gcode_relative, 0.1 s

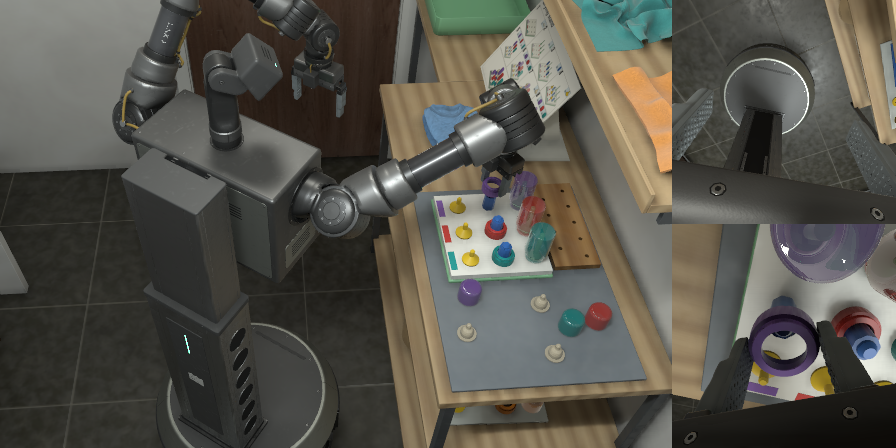R 525 -444 120, 0 0 -100, -41 -91 0, 53. L 387 -9 286, 0 0 -100, 0 -100 0, 110. Base. Camera -781 -737 1458, 56 32 -76, 52 -85 2

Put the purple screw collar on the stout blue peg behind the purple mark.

T1 G91 G1 X0.6 Y0.2 Z-4.9 A0.0 B0.0 C0.0 S47.0
